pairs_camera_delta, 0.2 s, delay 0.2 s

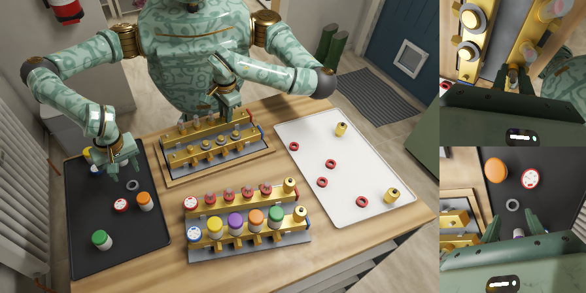R -268 72 837, 4 63 78, -86 42 -29, 52. L 20 -100 976, 4 63 78, -55 -63 54, 24. Base. Camera 767, -4 -63 -78

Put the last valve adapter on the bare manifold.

R: position x=+0 y=+0 z=+0 | L: position x=+0 y=+1 z=+0 rotation rx=+0.2 ry=+2.5 rz=+3.1 grip=-24 | base forward=+0 left=+0 turn_left=+0.0
